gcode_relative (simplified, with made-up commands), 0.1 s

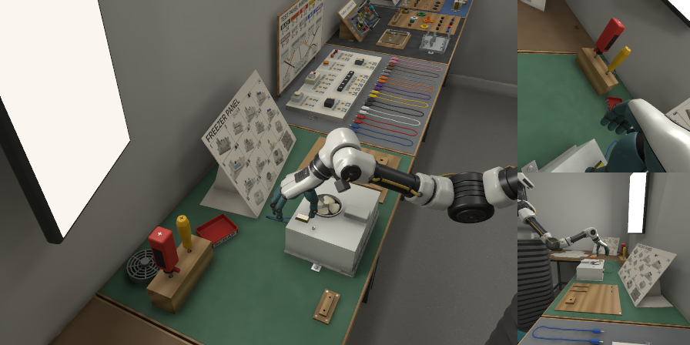R 579 -375 142, 0 1 -100, 100 0 0, 64, tips 15 7 125, 21 86 126, 4 87 125, -12 87 122, -28 89 109. Base. Camera 688 383 927, -2 -76 -64, -100 5 -3

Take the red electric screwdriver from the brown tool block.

G91 G1 X0.1 Y0.5 Z0.1 A0.0 B0.0 C0.0 S64.4
M100 (base) 17.9 -3.3 0.1
